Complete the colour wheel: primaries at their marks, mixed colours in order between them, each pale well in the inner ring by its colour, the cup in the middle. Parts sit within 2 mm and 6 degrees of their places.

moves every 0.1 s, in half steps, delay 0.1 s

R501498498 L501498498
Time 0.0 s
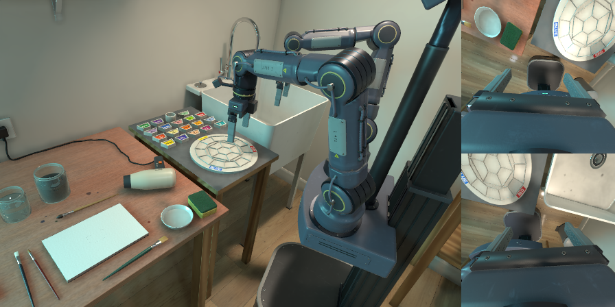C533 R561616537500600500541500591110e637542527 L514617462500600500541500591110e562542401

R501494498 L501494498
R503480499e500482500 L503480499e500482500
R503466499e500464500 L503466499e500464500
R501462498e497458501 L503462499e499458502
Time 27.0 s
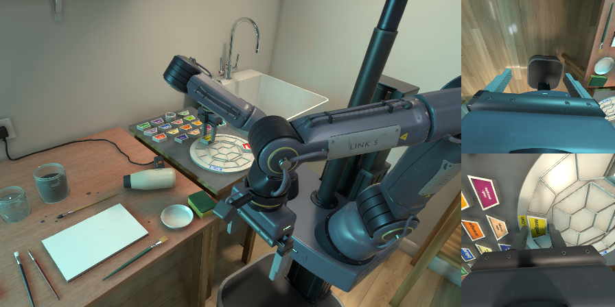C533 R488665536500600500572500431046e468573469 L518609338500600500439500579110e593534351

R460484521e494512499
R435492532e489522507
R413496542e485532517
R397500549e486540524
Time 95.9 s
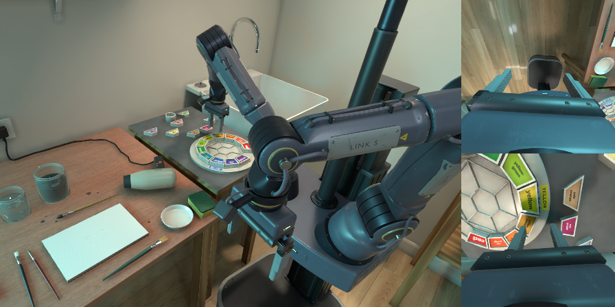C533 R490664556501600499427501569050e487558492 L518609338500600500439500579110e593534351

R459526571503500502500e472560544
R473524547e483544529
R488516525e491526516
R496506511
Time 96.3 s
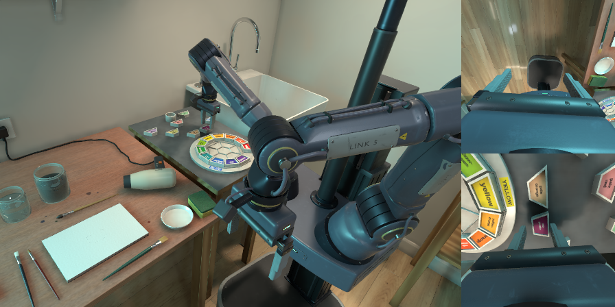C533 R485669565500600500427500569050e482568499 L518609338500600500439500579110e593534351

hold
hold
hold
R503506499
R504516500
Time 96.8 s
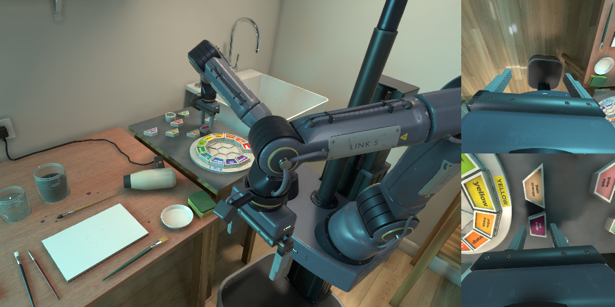C533 R485669565500600500427500569050e482569499 L518609338500600500439500579110e593534351

R505520499499502502500
R503518499499502502484
R501512498
hold
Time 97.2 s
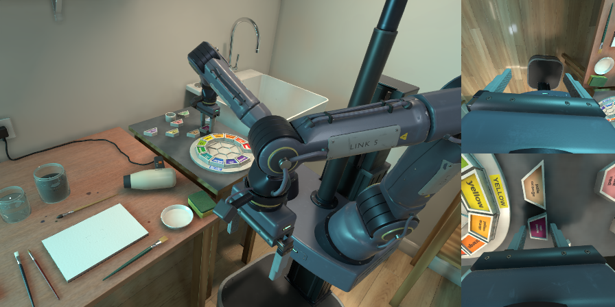C533 R485673565500600500428500569050e482571501 L518609338500600500439500579110e593534351

hold
hold
hold
R502498501502500501495
hold
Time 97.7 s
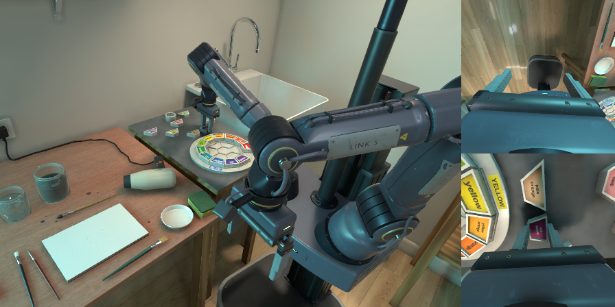C533 R485674565500600500428500569038e482571501 L518609338500600500439500579110e593534351

R503498499
hold
hold
R504488498500502500500
R507476495500506500500
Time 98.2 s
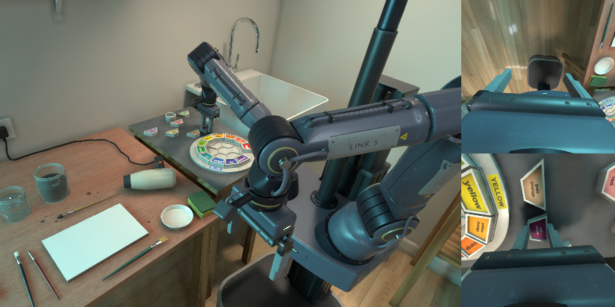C533 R485672565499600501429499570038e482570500 L518609338500600500439500579110e593534351

R515462486500520500500
R523454472500536500500
R537452457498558499500e507460460
R550458446498576499500e506462455
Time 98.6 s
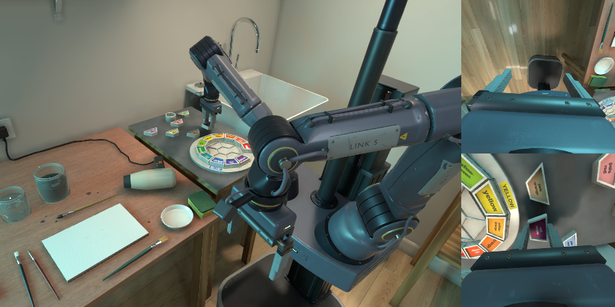C533 R490664560500600501450499586038e484563494 L518609338500600500439500579110e593534351

R556474440500586500500e506466455
R559486435500594500500e505472459
R561494431497596501500e502478462
R562498429497596501500e500484465
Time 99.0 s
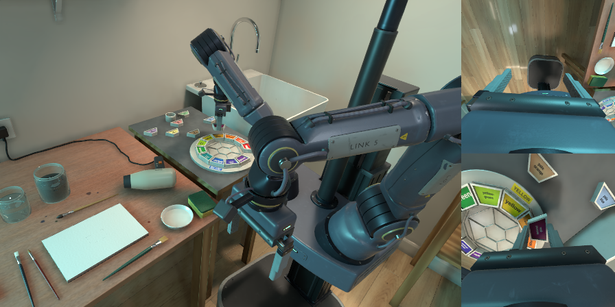C533 R502660546500600500515500599038e485556485 L518609338500600500439500579110e593534351

R564498430498598499500e497488466
R560498433498596499500e493494468
R561500431500598500500e490498469
R560500433500596500500e487504474
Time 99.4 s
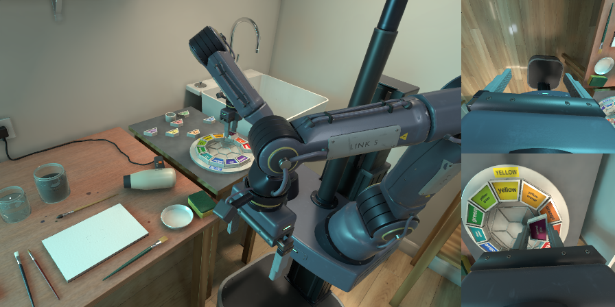C533 R517661530500600500582500557038e485554478 L518609338500600500439500579110e593534351

R562498432500596500500e484508479
R559500435498592499500e482514487
R552504442498580499500e486516496
R543508453499566502500e489514507
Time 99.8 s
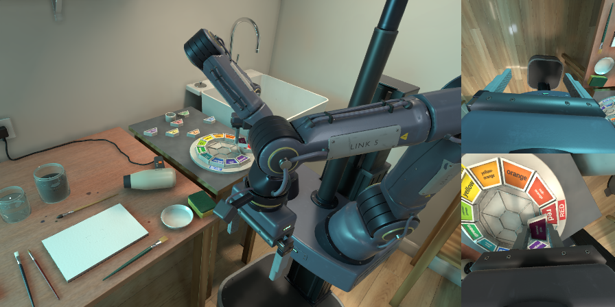C533 R527661518500600500600500502038e482556475 L518609338500600500439500579110e593534351

R530512469499546502500e494510515
R518514481500528500500
R509508492500512500500
R504502498500504500500
